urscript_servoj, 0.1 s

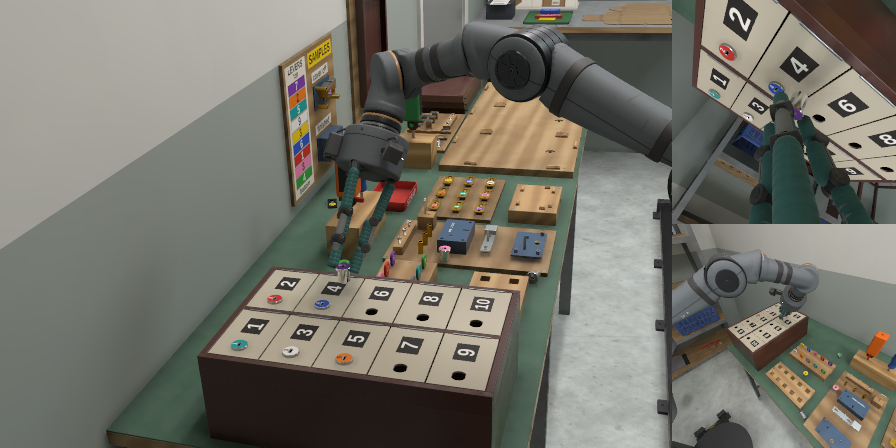R joints -33 56 60 50 9 96 -50, 692 66 194, 15 60 -79, -17 -77 -62, 28. Torso joints 787. Base. Camera 315 1107 755, 31 -85 -41, -95 -32 -6
servoj([-0.5750, 0.9825, 1.0512, 0.8662, 0.1579, 1.6793, -0.8722])
rq_move(200)
set_torso([0.787])
set_base([0.000, 0.000, 0.0000])

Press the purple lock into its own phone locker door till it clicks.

servoj([-0.5870, 0.9503, 1.0384, 0.9160, 0.0636, 1.7929, -1.0695])
rq_move(203)
set_base([0.000, 0.000, 0.0001])
